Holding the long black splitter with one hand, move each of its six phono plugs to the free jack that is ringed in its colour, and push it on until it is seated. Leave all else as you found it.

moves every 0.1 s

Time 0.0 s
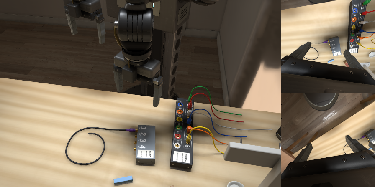C544 R457600419500600500586500448110e436502479 L498617366500600500585500448110e555534384

hold
B504500495
B514500482
B528499465
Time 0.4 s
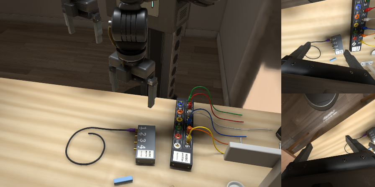C544 R452599419499600500584500445110e434502479 L492616364499600500584500445110e552535381

R495502498 L495502498 B540498450
B549497439
B553497434
L499499501 B555497432
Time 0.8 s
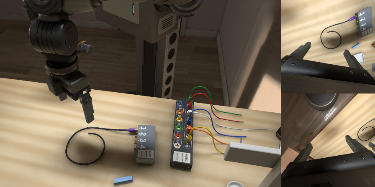C544 R422600415500600500572500431110e418502477 L451617353500600500572500431110e517535362

R501499502 B552497435
B544498445
B534498458
L504498501 B521499475
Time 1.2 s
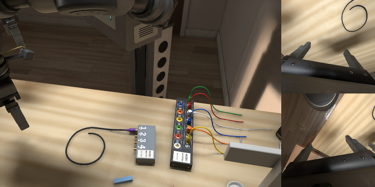C544 R396600416501600500561500421110e401502479 L416618351501600500561500421110e479535348

R504498501 B508500493
R505498500 B501500506
L504498500 B500500513
B502500521
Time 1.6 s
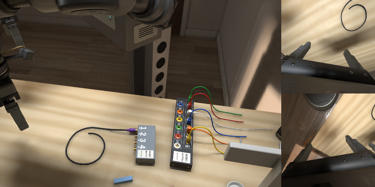C544 R399600413500600500563500422110e399502477 L420617349500600500563500422110e478534347

R498501499 L499501499 B503500529
B505500536
R502499499 B505500543
B506500550
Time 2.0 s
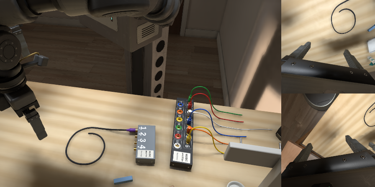C544 R405600402500600500571500430110e399502467 L434617341500600500571500430110e491534345

L501500500 B507500556
R500500500 L501500500 B508500562
B508500567
B509500572
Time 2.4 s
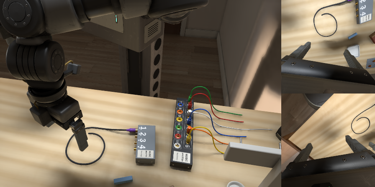C544 R420600387500600500583500444110e402502450 L459617331500600500583500444110e514535346

B510500576
B510500580
R500500500 L500500500 B510501584
B511501585
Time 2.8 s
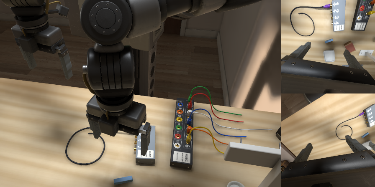C544 R442600371500600500594500465110e410502429 L493617326500600500594500465110e542535354

B511501586
B511501586
B511501587
B511501587
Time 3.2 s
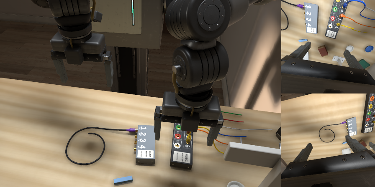C544 R469600360500600500599500489110e424502408 L530617330500600500599500489110e571535369

B510501584
B510501584
B510501581
B510501576
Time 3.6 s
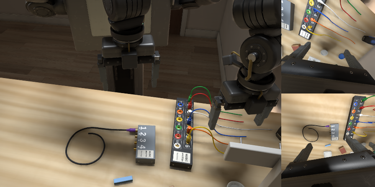C544 R497600357500600500599500513110e441502392 L563617342500600500599500513110e594535390

B509500571
B509500566
B508500561
B507500557
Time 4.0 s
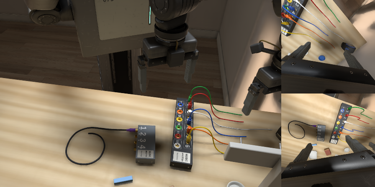C544 R519600359500600500595500532110e458502383 L586617357500600500595500532110e608535410

B506500549
L499499500 B505500542
B505500535
R498500500 B504500528
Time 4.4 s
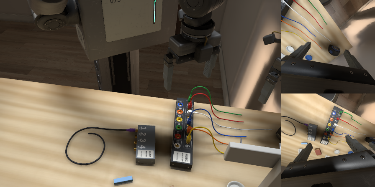C544 R532600363500600500590500543110e470502379 L599617368500600500590500543110e615535425

L499500499 B503500520
B501500512
R499499500 L499500499
hold
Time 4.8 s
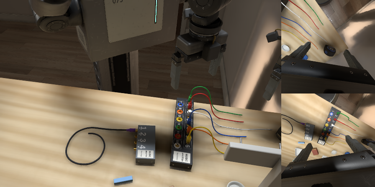C544 R535600364500600500589500546110e474502377 L602617371500600500589500546110e617535430

hold
hold
hold
R500500500
hold
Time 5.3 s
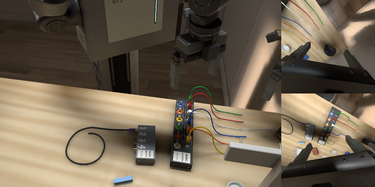C544 R535600363500600500589500546110e473502377 L602617371500600500589500546110e617535429

hold
hold
hold
R496507495505507497478 L490500500500510501460e496495499
R491514489511513493500 L479501501500521502460e493493497
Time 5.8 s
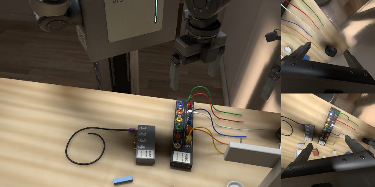C544 R534601363502600504591497541099e472503376 L600617371499600500592501539108e616534429

R488520483516518491500 L466501500500534503460e491492494
R487521480517518490500 L457502500500542504460e490494492
R490521482518517491500 L452502500499548504460e488495489
R491521484518516491500 L451503502498550505460e486495488
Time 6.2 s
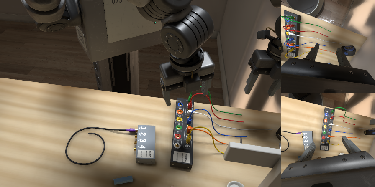C544 R530609355518595524596478515088e459512355 L584618371495600501598505482050e612531426

R493521484519514492500 L449502502497551506460e485495487
R493521483520512493500e467549456 L449502502497551506500e484495487
R495521484521510495500e472552460 L449502501496552506500e483496486
R496521484521509496500e478551467 L450502501495551506500e482496485
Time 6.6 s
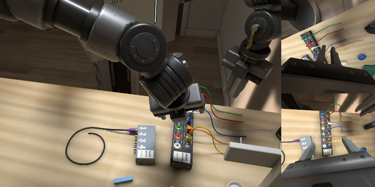C544 R528617349530584545595470493088e447530338 L564619371488599502564509423017e606529421

R498521485522507497500e487548475 L450502502494551506500
R499521486522505499500e494547480 L452502503494549506500
R499521487522502501500 L457502502494544506500
R501520488522501502500 L463501501494537505500
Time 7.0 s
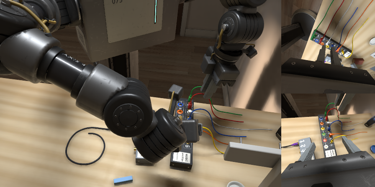C544 R527626343534567566594474479088e445548330 L546620371483598503506504400017e598528415

R503520490522499503500 L472502501495528504500
R503519491521497505500 L481501501496519503500
R504518491520496507500 L490500501498511502500
R505517491519495508500
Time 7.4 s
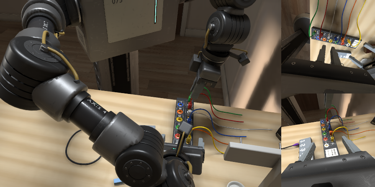C544 R528633339527549583596488477088e454566328 L539620372481598503481500402017e595528412

R505515493517494508500
R504512495514494508500
R503507498509496505500 L500500500
hold
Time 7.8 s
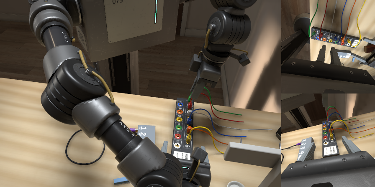C544 R530637338517536592598500482088e468580332 L540620372480598504481500402017e595529412

hold
hold
hold
R502502509502500500491 L500509500
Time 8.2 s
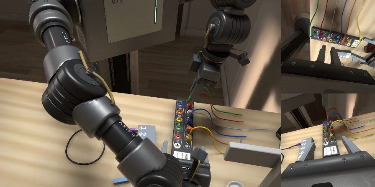C544 R530637338517536592598500482088e468581332 L539620372480598503481500402017e595529412

R503504519503500500500 L500517501
R504510529505500499500 L500525501
R505514531505500499500 L500525501e499513491
R505518528505500499500 L499521501
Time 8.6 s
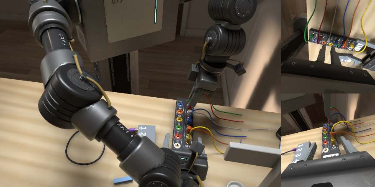C544 R531641349517530594598500482079e466583331 L539629372480598504482500402017e595534409

R504516520504501499500 L500513501
R501511511504501499500 L500506500
R501505506504500499500 L500502500
R500502502503500500500
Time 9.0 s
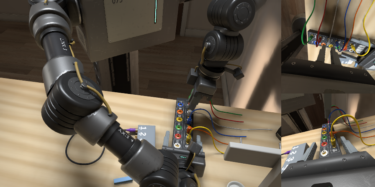C544 R532645353518525595598500482079e465589331 L539632372480598503482500402017e595535408

hold
hold
R500500501500500500460
R500500501501500500460
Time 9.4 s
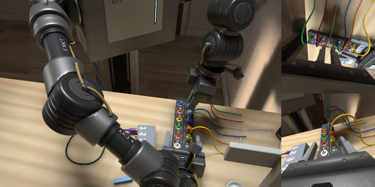C544 R532645353518524595598500481068e466589332 L539632372480598504482500402017e595535408

R500500501501500500460
R500500501500500500460
R500500501500500500490
R500500501500500500490
R500500501500500500490
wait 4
R500503501 L500510500
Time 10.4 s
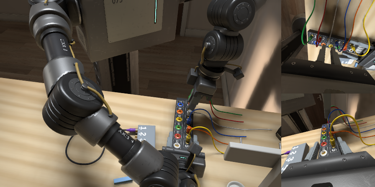C544 R532645353518524595598500481060e466589332 L539632372480598503482500402017e595535408

R500506501 L501519500
R500508500499500500500 L501526500
R500511500 L502526499
R501512500 L502521499
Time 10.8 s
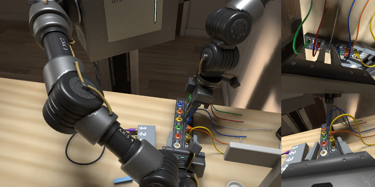C544 R532645353518525595598500481060e466589332 L539641372480598504481500402017e596542405

R500513500 L502513499
L501506498
L501503498
hold
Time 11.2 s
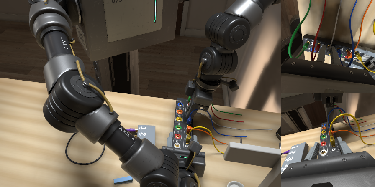C544 R532646353518527595598500481060e466589332 L540643372480598503481499402017e596544404

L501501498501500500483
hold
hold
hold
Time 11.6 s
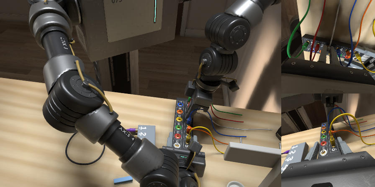C544 R532646353518527594598500481060e466589332 L539643372480598503482500402011e596544404

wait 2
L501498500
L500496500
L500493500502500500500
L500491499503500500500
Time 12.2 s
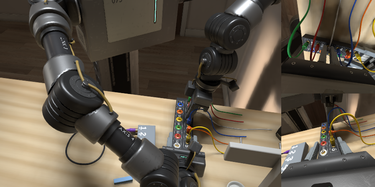C544 R532646353518527594598500481060e466588332 L539643372481598503482500402011e596544404

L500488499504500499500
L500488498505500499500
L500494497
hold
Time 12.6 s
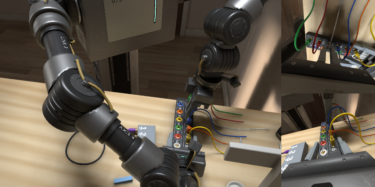C544 R532646353518529594598500481060e466588332 L539639372482598508482505402013e593541404

L501501498
hold
hold
R500507500503500499500 L501487498498500501500e501487507
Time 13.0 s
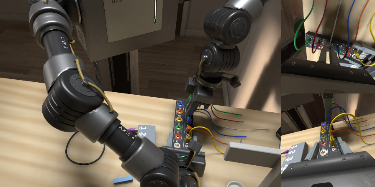C544 R532646353518529594598500481060e466588332 L539639372482598508482505402011e593541403

R500504500502500500510 L501472498496501501500
R500502500501500500505 L500456497496503501500
R500500501 L498451494498506501500
L491458480500507500500
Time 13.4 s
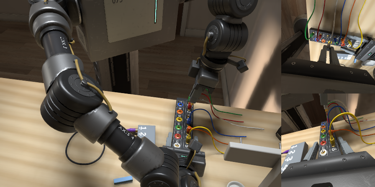C544 R532646353518530594598500481065e466587331 L539622370481598504477500403011e594531410

R499498501503499499500 L483473465500507500500
R499497501504500499500 L476487453500508500500
R500497500505500499460 L475498450500508500500
R500498500504500499460 L477512453500507500500e451513473
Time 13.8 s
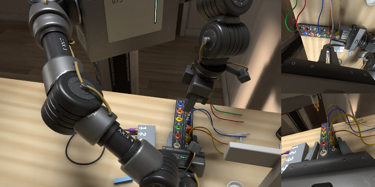C544 R532645353518526595598500481060e465588331 L530617353481598508467501406011e579529402

R500499500502500499490 L481524461499506500500
R500499501502500500490 L489538476499504500500
R500500501502500500490 L495546490499502500500
L500544498
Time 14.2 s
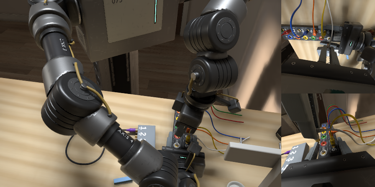C544 R532645353518525595598500481060e465589331 L526632344482598508462501407011e568538394

R501501501 L501533500
L501520501
L500512501
hold
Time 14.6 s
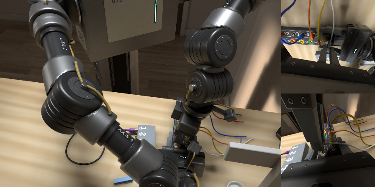C544 R532645353519526595598500481060e465589331 L526638345481598507463499407011e569544392

hold
R500501500502499499500
hold
hold
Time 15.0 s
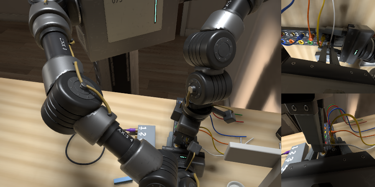C544 R532645353519526595598500481060e465589331 L526639344481598507463499407011e569545392

L501503500
L502505500501501499500
L502508499
L502511499
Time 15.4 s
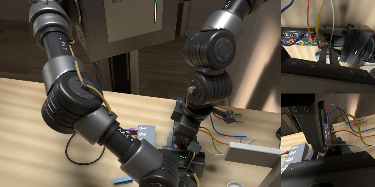C544 R532645353519526595598500481060e466589331 L526639344481598507462499407011e569545391

L502514499
L502515499
L502514500
hold
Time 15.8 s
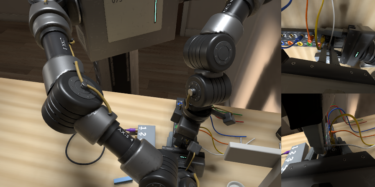C544 R532645353519526595598500481060e466589331 L526641344481598507462499408011e569546391

hold
L501511500
L501512500
L501513501
L501513501
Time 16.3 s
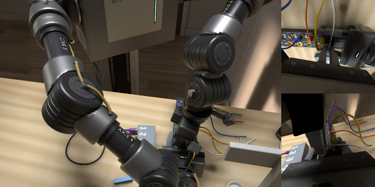C544 R532645353519526595598500481060e466589332 L527641344481598507462499408011e569547391

L501513500
L501513500
L501513500
hold
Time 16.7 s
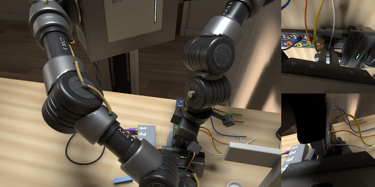C544 R532645353519526595598500481060e466589332 L527642344481598507462499408011e569547391

L501507501
L501502501
L501501501
hold
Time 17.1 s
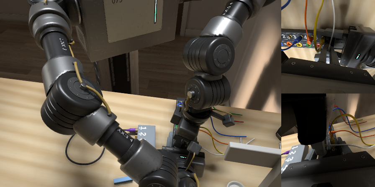C544 R532645353519526595598500481060e465589331 L527642344482598507462499407011e569547391

hold
L500501501501500500510
L500501501501500500506
hold
hold
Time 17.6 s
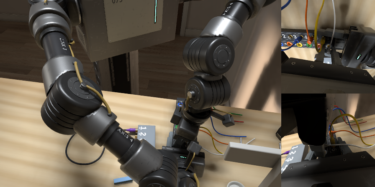C544 R532645353519526595598500481060e465589331 L527642345482598507462500407017e569547391

hold
hold
L501497499499500498500
L501491499498500495500
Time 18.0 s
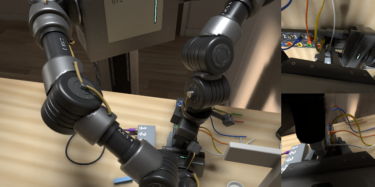C544 R532645353519526595598500481060e465589331 L527642344483598507462500407017e569547391

L501487499496500490500
L500485500494500486500
L500488499494500486500
hold
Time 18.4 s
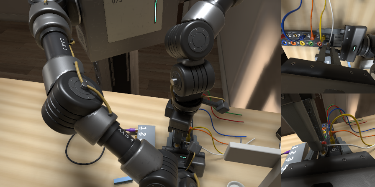C544 R532645353518526595598500481060e466589331 L527637344499600500462500407017e561540392

L501499499
hold
L501500500500500500490
hold
hold
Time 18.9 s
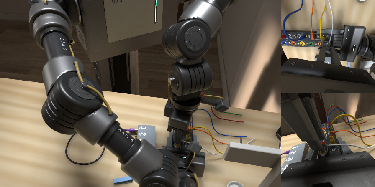C544 R532645353518526595598500481060e466589331 L527636344500600500462500407016e560539392

hold
hold
hold
hold
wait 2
